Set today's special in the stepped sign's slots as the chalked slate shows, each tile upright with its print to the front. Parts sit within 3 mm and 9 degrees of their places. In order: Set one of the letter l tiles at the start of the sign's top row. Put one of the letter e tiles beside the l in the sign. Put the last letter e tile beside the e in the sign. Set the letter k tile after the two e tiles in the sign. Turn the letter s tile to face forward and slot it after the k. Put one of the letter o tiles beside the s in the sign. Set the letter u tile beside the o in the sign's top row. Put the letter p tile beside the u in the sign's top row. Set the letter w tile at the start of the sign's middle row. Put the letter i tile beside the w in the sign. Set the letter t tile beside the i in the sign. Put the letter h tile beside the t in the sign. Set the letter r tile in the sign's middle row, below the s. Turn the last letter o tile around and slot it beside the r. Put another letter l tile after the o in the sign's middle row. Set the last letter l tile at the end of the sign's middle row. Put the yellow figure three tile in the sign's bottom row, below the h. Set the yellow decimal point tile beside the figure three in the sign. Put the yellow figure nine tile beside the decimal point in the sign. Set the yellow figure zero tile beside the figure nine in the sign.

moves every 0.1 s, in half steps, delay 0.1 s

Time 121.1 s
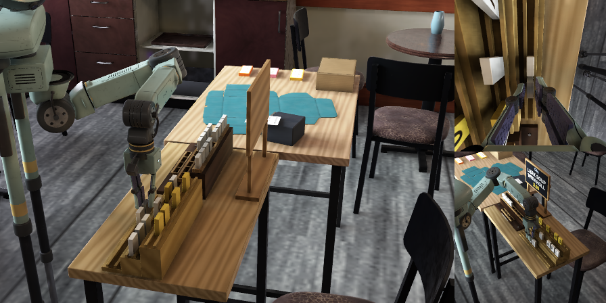C525 R448694591500600500403500524019e458629680

R500504500
hold
R500500500500500500491
hold
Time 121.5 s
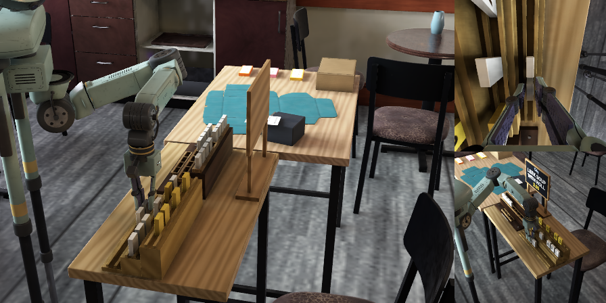C525 R448695591500600500403500524019e458630680

hold
hold
hold
R501500502500500500497
hold
